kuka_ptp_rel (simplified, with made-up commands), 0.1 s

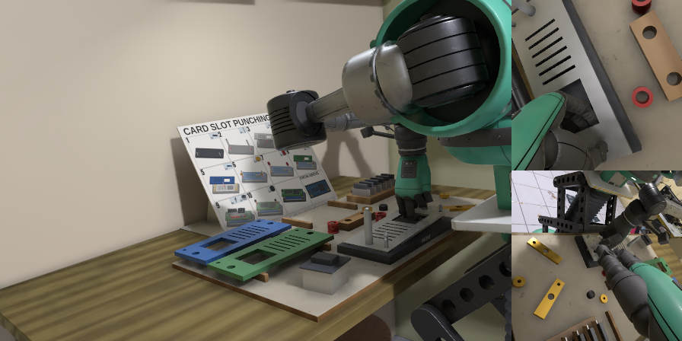R joints 96 56 -86 60 120 -115 -119, 475 -389 1004, -1 0 -100, -65 76 1, 30, tips 56 104 74, 27 143 97, 5 153 102, -18 142 101, -40 123 85. L joints 81 -1 -96 100 75 -84 -158, 301 -177 855, 9 -62 -78, 17 -76 63, 10, tips 17 -44 121, 23 -70 125, 6 -67 124, -10 -43 56, -22 -42 51. Torso joints 259. Base. Camera -255 831 1178, 72 -67 -18, -69 -72 -9

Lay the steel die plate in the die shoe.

R: PTP_REL {A1 0.01, A2 -0.01, A3 0.00, A4 0.04, A5 0.01, A6 0.01, A7 0.06}
R: GRIP(30.1)
L: PTP_REL {A1 0.20, A2 -0.18, A3 0.00, A4 -0.16, A5 0.27, A6 -0.50, A7 0.03}
L: GRIP(11.3)
L: SET_index({index_x 0.0, index_y -1.0, index_z 0.0})
L: SET_middle({middle_x 0.0, middle_y -1.0, middle_z 0.0})
